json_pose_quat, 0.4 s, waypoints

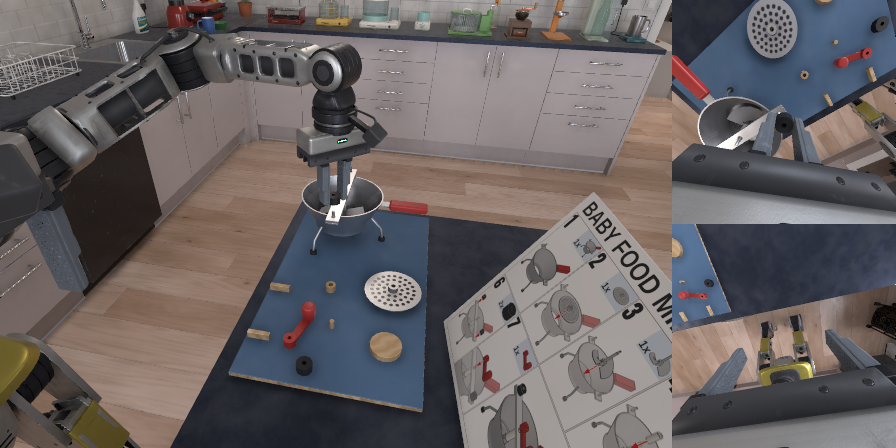R 331 -80 1222, 0 0 -100, 0 -100 0, 110. L 463 385 1080, 0 0 -100, -75 -66 0, 24. Base. Camera 574 -219 1438, -14 81 -57, 98 18 2
{"right": {"position": [0.331, -0.080, 1.222], "rotation": [0.001, -1.000, 0.000, 0.000], "gripper": 0.110}, "left": {"position": [0.463, 0.385, 1.080], "rotation": [0.001, 0.911, -0.412, 0.001], "gripper": 0.024}, "base": [0.000, 0.000, 0.000]}

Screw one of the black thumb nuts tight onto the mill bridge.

{"left": {"position": [0.461, 0.398, 1.081], "rotation": [0.001, 0.926, -0.378, -0.001], "gripper": 0.000}}
